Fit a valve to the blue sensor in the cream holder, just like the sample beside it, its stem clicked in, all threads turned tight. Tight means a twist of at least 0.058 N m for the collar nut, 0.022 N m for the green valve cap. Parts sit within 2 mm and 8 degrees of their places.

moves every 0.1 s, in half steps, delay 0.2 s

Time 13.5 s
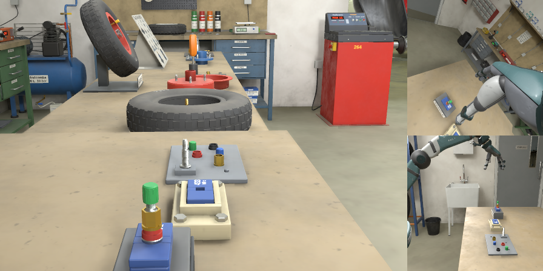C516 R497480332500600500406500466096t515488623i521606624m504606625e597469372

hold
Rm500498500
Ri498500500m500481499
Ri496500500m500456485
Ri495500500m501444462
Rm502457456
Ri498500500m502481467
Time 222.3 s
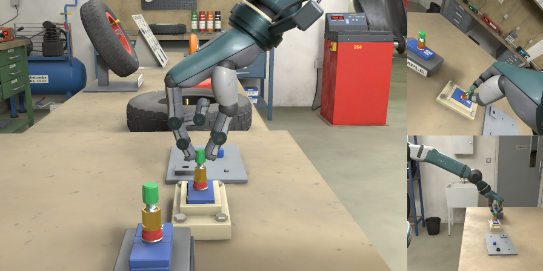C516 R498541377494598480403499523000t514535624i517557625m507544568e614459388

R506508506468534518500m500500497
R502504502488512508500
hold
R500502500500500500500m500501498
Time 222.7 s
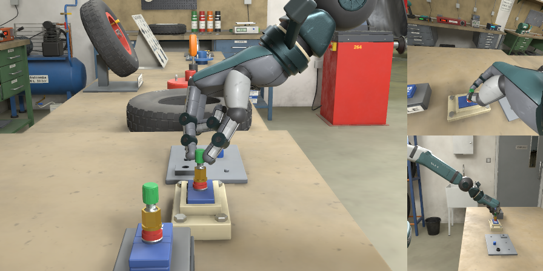C516 R498541377470585456417500556000t515535624i517557625m507544565e618458388

Rt502507498i500492498m500501499
R500502500502498498500t501502499i500497499m500500501
R498500498506494496500t500499500i500501500m500499501
R498500498512488492500t500497500i501503500
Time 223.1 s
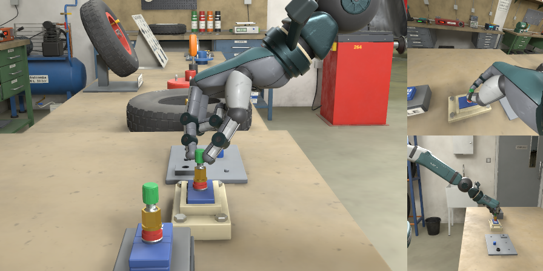C516 R498541377470584456417500556001t515535624i516557626m507545563e618458388

R496498496520480490500t499496500i500504500
R492494492540456484500t500497500
R490492490560430480500t500499500i500503500m500500502
R494494488570414484500i499502500
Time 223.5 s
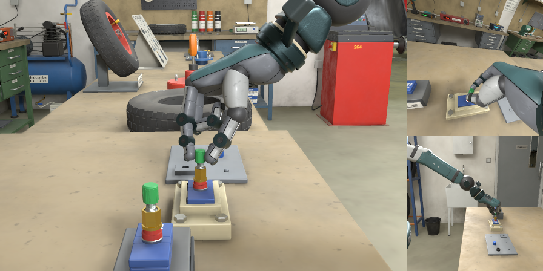C516 R498541377480591463411499546005t515532624i517561626m507544564e615459388

R498494488570408494500t500500501m500500506
R502496486570406508500
R506498486568408520500t500499500
R510502490564418528500m499500502
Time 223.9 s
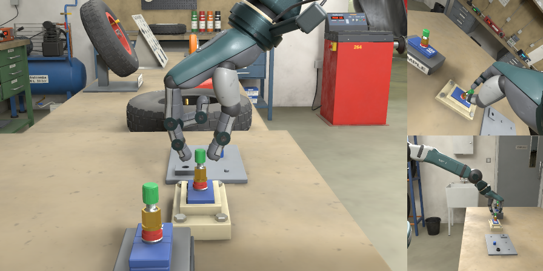C516 R498540376498600507401499484007t515531624i516563626m507543568e611460386

R512502492554434532500m499500502
R508504494534460522500m500500502
Rm500500502
Rm500500502
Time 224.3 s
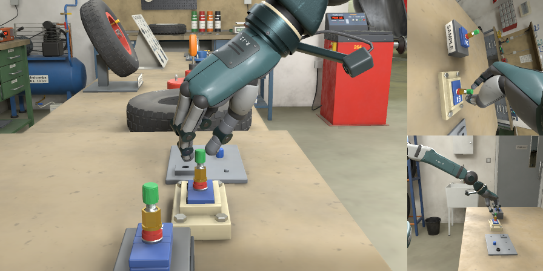C516 R499540376467586539424500435008t515530624i516563626m506543571e617458386

Rm500500502
R500500500500500502500t500504500i500494500m500500502
R500500500502498504500
R500500500504496504500t500504500i500494500
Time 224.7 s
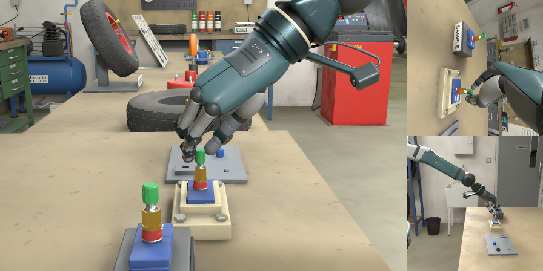C516 R498540376464584540426500433008t515530624i516563626m506543573e617458386

R500500500500498500500t500504500i501493500
R500500500496506496500t500501500i500497499
R498500502486516488500t500505498i501493497m500500499
R494502504476528482500t501509497i502490496m500500497
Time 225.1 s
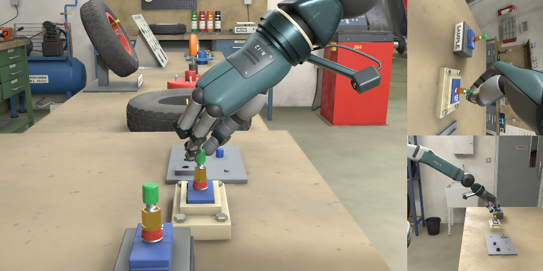C516 R498540376463584540426500432002t515534625i516558627m506543574e617458386

R492502506458552474500t502511496i502490496
R492500510440576470500t502511497m500500497
R494502512432590476500i501490496m500500497
R496502514430596486500m500500497
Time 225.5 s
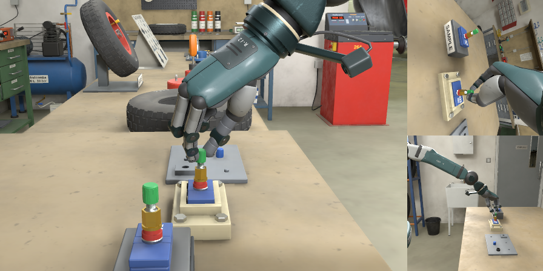C516 R498541376486596526410498456000t514534624i516556626m506543572e612460386

R502504514428596500500m500500497
R506508512430590512500
R510508510436576520500m500500497
R510510510446560524500
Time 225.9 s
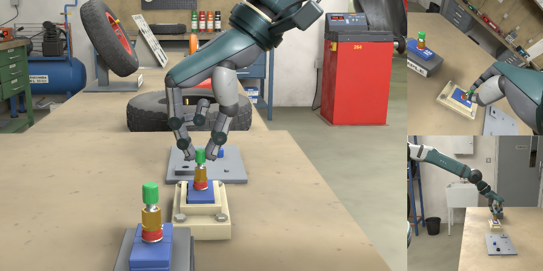C516 R498541377494598479403499523000t514535624i516556625m506544568e614459388

R506508506466534518500
R502504502488512508500m500500497
hold
R500502500500500500500
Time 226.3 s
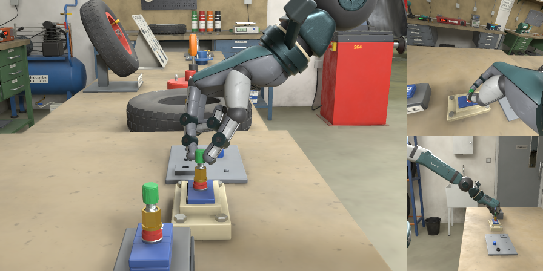C516 R498541377470584456417500556000t515535624i516557625m507544566e618458388

Rm500501498
hold
Rt501507498i501492498m500501500
R500502498504496498500t500502499i500497499m500499501
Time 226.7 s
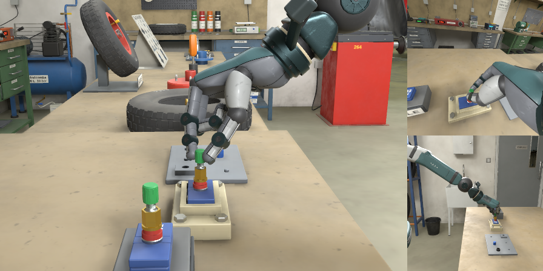C516 R498541377470584455418500557001t515535624i516557625m507545563e618458388

R500500498508492496500t500499500i500501500
R498500498512488492500t500497500i500503500
R496498496520480490500t500496500i500503500
R492494492540456484500
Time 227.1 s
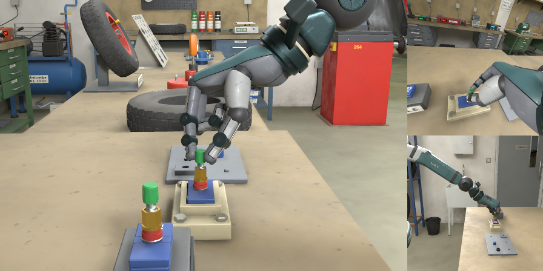C516 R498541377474587458415500553003t515533624i516559626m507544564e617458388

R492492490560430480500t500499500
R494494488570414484500i499503500m500498503
R498494488570408494500m500500507
R502496486568406508500
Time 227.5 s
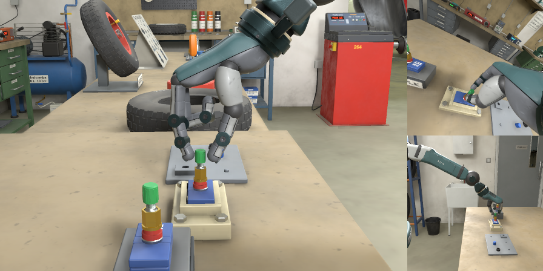C516 R498541377498599489401499510006t515531624i516561626m507543564e612460387

R506498486568408520500m500500504
R508502490562418530500m500500502
R510502492554434532500m500500502
R508504494534462522500m500500502
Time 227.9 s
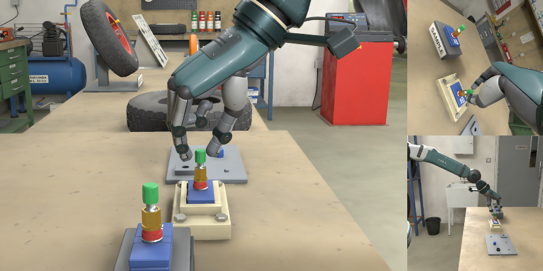C516 R498540376479593531415499447007t515531624i515563626m507543571e614459386

Rt500499501m499500502
R500500500502498502500m499500502
R500498500500500500500
hold
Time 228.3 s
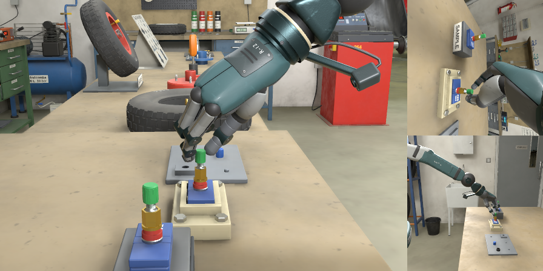C516 R498540376464584540426500433008t515530625i515563626m506543573e617458386

Rt500507500i501494500m500501501
R500502500502498502500
R500502500504496504500t500507500i501494500
R500500500502498502500t500503500i500495500
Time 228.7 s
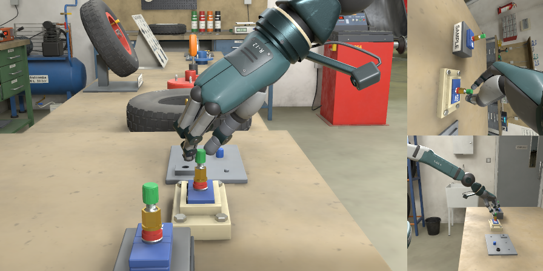C516 R498540376463584540426500433002t515534625i516560626m506543574e617458386

R498500500496504496500t501505498i501495498
R496502502486516488500t501509497i501491497m500500497
R494502502476528482500t501513495i502489495
R492502506456552474500t501512496m500500497
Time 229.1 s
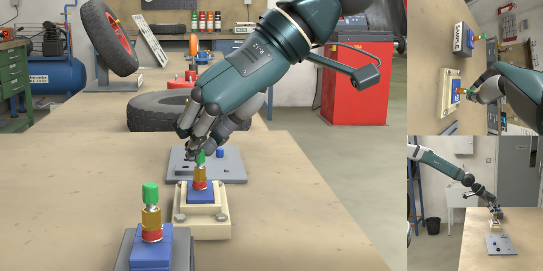C516 R498540376467586538424500436001t515535625i516558626m506544574e616458386

R492500510440576470500m500500497
R492502512432590476500t503511497m500500497
R496502512430594486500m500500497
R502506514428594500500
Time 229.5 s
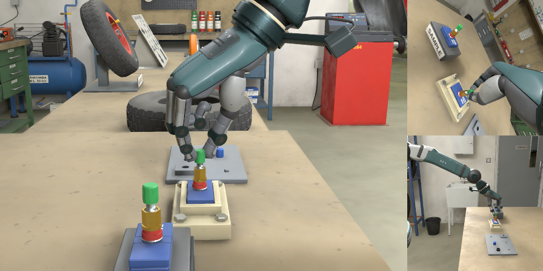C516 R498541376497599510402499480000t514536624i516557625m506544570e611460386

R506508514428592512500m500500497
R510508512434578520500
R508510508446560524500
R506508506468534518500t503511496m500500497
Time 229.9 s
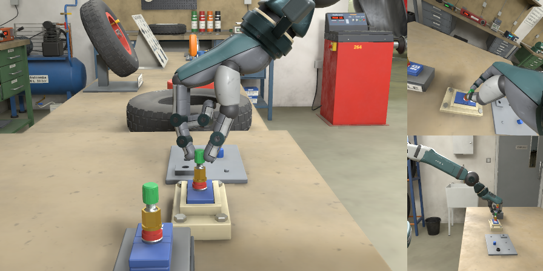C516 R498541377483592465410500544000t514536625i516557625m506544567e615459388

hold
hold
Rm500501498
Rt501509498i501493498
